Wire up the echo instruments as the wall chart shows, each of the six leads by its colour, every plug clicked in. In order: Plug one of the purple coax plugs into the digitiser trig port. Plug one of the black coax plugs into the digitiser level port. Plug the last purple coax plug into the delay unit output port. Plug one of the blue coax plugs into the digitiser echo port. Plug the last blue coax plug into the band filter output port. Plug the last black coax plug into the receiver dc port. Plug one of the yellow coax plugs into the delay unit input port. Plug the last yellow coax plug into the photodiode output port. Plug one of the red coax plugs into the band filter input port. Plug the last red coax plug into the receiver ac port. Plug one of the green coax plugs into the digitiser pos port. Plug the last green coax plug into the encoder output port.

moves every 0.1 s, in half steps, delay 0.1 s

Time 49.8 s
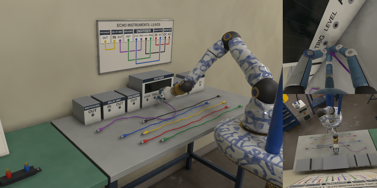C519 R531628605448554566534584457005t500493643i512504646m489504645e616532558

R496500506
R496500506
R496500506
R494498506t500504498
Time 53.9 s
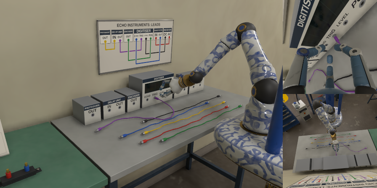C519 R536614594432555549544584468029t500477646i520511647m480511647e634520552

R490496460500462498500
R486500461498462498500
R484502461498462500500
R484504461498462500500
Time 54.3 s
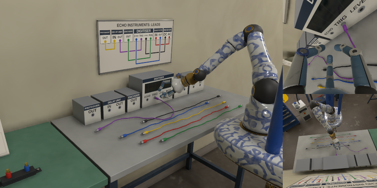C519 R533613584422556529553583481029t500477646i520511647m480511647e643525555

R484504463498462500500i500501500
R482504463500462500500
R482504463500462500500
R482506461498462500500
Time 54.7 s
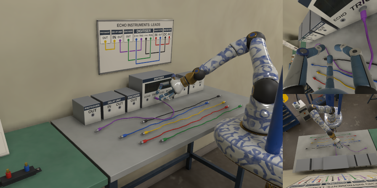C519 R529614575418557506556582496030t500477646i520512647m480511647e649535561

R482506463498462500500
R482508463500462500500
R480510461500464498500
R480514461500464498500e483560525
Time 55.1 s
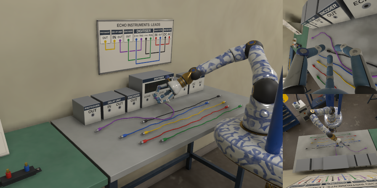C519 R526616566420557483556582512030t500477646i520512647m480511647e648547566

R478520463500464500500e477566525
R476530465498466500500
R474538465498468500500
R475546473500474500500
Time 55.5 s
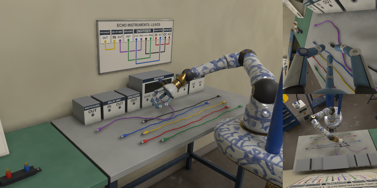C519 R521621557427557462551582526030t500477646i520512647m480511647e642560571

R477550481500480500500
R483544487500486498500
R490532490502492498500
R494516494502496500500
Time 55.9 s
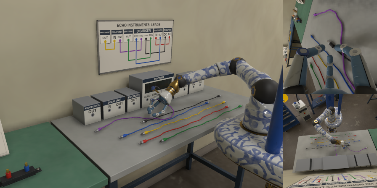C519 R516631553433558453547582533030t500477646i520512647m480511647e634569573

hold
hold
hold
hold
hold
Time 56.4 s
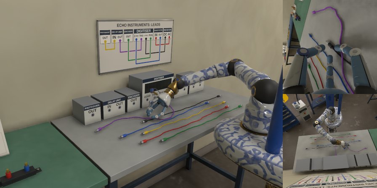C519 R516632553434558452547582534030t500477646i520512647m480511647e634569573

R498500498500498500500
R494500494
R492500492500498500500
R492500490500498500500
R494500490500496500500
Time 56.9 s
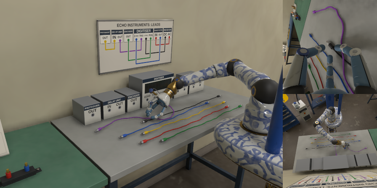C519 R515632552435558451547582535030t500477646i520512647m480511647e632569573

R494500492
R492500492500498500500
R492500492500498500500e492510500
R492502492500498500500
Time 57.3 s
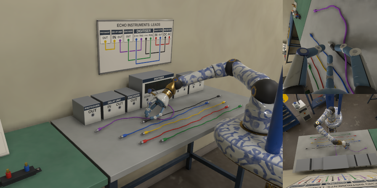C519 R513632550436558450546581536030t500477646i520512647m480511647e630570573

R492502492500498500500
R494504492500498500500
R494506494
R494508494
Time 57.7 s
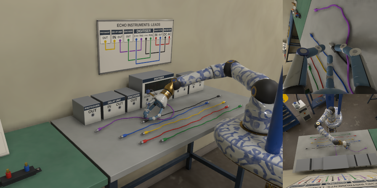C519 R511633548437558449545581536030t500477646i520512647m480511647e628571573

R496508494
R496508496
R496508496
R496508498
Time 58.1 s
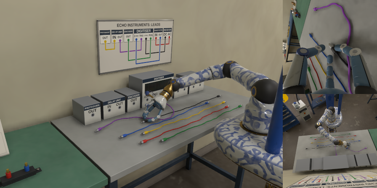C519 R510635547437558449545582536030t500477646i520512647m480511647e626572573

R498508498
R500508500
R502508500
R500508500
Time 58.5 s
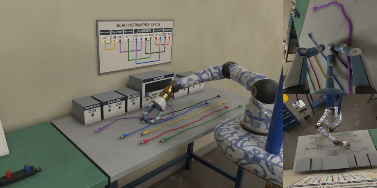C519 R510637547436558449545582536029t500477646i520511646m480511647e626573573

R500500500
hold
Ri501503501
hold
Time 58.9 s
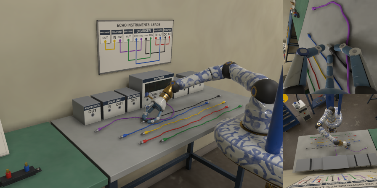C519 R510637547437558449545581536029t500477646i520510647m481511647e626573573

Ri501503501
hold
Rt500501500i499502500m501499500
R500502498t500505500i495499500m505497500
R500506498i495498500
R500508498t500505500i495498500m505497500
R500510498t500505500i494499500m505497500
Rt500505500i494499500m505498500
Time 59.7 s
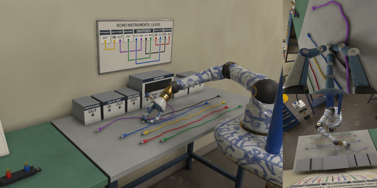C519 R510638547436558449545581536019t500483646i517507647m486507647e626574573

Rt500505500i493500500m505499500
Rt500505500i492500500m504499500
R498504496t500501499i494501498m504500498
Rt500505498i488498495m510496496
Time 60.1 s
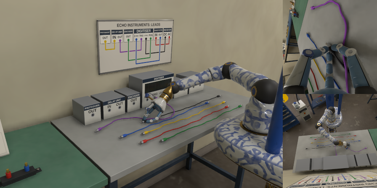C519 R510638547436558449545581537010t500489647i515504648m489504647e626574573

Rt500509495i483495491m515493492
Rt500511495i480494490m518492490
Rt500510495i480494489m518492489
Rt500508496i481495490m517493490
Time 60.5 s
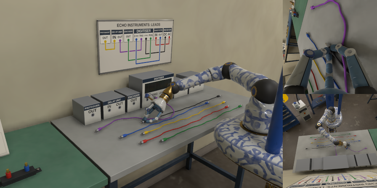C519 R510638547436558449545581536005t500493645i514501647m490503647e626574573

Rt500507496i482496491m516493491
R500500500500500500500t500506497i483497492m515494492
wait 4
R500500500
hold
hold
hold
Rt500505497i485495492m515494492
Rt500500499i490498495m509498495
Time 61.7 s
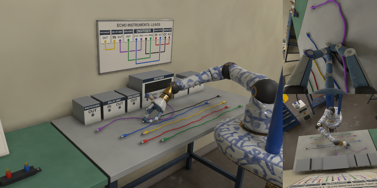C519 R510638547436558449545581537005t500493645i514501647m490503647e626574573

Rt500494501i498503499m500503499
Rt500491502i502505500m496505500
Rt500491502i502506500m496505500
Rt500495501i502506500m496506500
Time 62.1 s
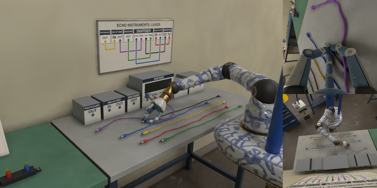C519 R510638547436558449545581536012t500486646i514502646m487505646e626574573

Ri502507501
Ri501509501m497506501
R502500502t500496500i506512502m493508501
R504498504t500494500i508513501m491509501
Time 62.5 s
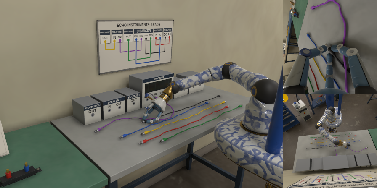C519 R510638547436558449545581537017t500482646i515505645m486507645e626574573

R506494506498500500500t500495500i509513501m491509501
R510490508i508512502m492508502
R515486511
R519482517m498502501
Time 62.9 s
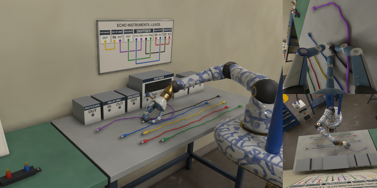C519 R511636548436558449545582536036t500477646i522515646m476516646e628572573

R521482517i501502501m503496500
R519486513i498495500m505495500
R515490511i496493499
R510494510i496493499
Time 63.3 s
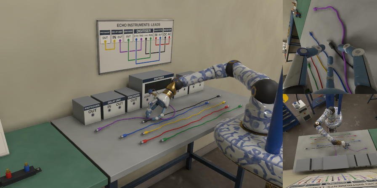C519 R516633552436558449545582536035t500477646i523517648m478513647e632570573

R506496508
hold
hold
hold
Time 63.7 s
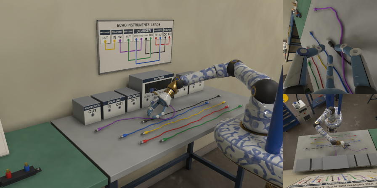C519 R517632553436558449545582536030t500477646i520512647m480512647e633570573

R500500498
R496500496
R494500492
R492500492
R492500492
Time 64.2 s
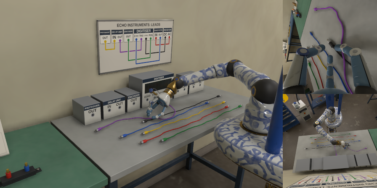C519 R516632551436558449545582536030t500477646i520512647m480512647e632570573

R492500492500502500500
R492500492
R492500492
R492500492
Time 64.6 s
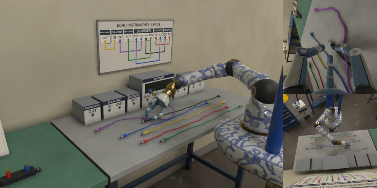C519 R514632550436558449545582536030t500477646i520512647m480512647e630570573

R494500492500502500500
R494502494
R492504494
R492504492e494508500
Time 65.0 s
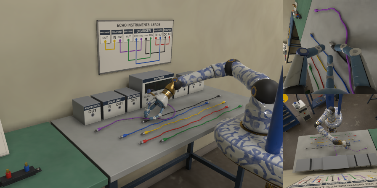C519 R512633548436558450546582535030t500477646i520512647m480512647e629569573

R494506494
R496506494
R494508494
R494508496
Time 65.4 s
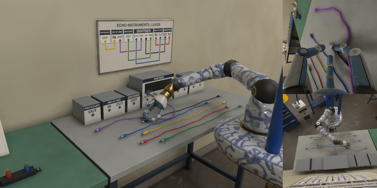C519 R510634547436558450546582535030t500477646i520512647m480512647e627571573

R496508496
R496508496
R498508498
R500506500
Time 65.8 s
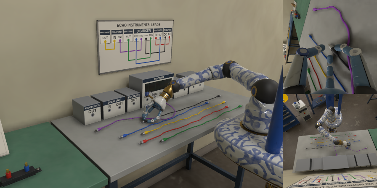C519 R510636547436558450546582535030t500477646i520512647m480512647e626572573

R500506500
R500508500
R500508498
R500498498i500502500
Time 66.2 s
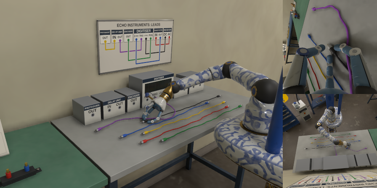C519 R510637547435558450546582535029t500477646i520509646m480510647e626573573

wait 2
Ri500502501
hold
Ri500502501
R500502500t500505500i495499500m505497500
R500504500502502500500i494498500
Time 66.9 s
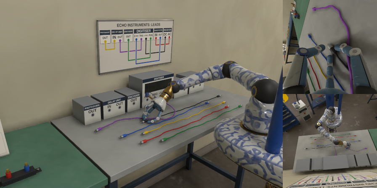C519 R510637547435558450546582535029t500478647i520511647m481511647e626572573

R500508498t500505500i494497499
R500510498t500505500i494498499m505497499
R500510498t500501500i496500499m502499499
Rt500505497i490497496m508496496
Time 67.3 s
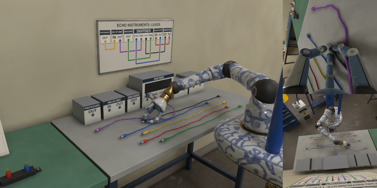C519 R510638547435558451546581536016t500484647i516506647m487506646e626572573

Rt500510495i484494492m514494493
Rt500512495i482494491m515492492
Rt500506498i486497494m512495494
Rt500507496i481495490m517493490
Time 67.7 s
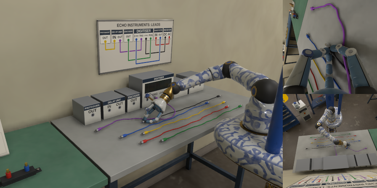C519 R510638547435558451546581536006t500492643i513502645m489503645e626572573

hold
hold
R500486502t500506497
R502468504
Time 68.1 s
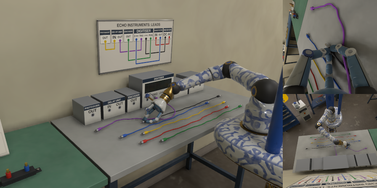C519 R510637547435558451546581536005t500493642i513501645m489503645e626572573

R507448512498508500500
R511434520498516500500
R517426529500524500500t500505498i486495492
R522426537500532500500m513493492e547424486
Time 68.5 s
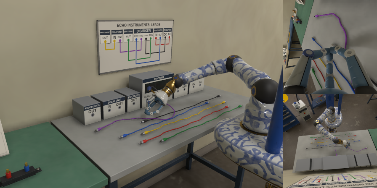C519 R512624551430558458550581530000t500494642i508502643m493503643e632559571

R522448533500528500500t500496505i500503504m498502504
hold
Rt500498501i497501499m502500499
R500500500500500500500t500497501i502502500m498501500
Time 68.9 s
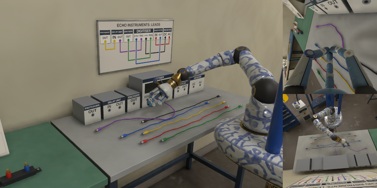C519 R515618555426558467553581523002t500491646i508504646m492505646e637552569

R502510498500498500500t500492501i507504501m493504501
R502528496500492500500t500487501i512507501m488507501
R504546494500486500500m490506501
R506556492500484500500i507504500
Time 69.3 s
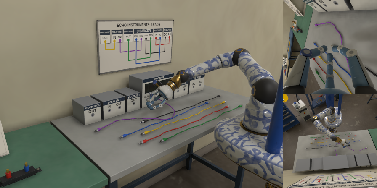C519 R515623555427558463552581526023t500480646i517510646m483510646e636557571

R506554492500486500500
R504542494500488500500t500499500
R502524496
R500508498500498500500
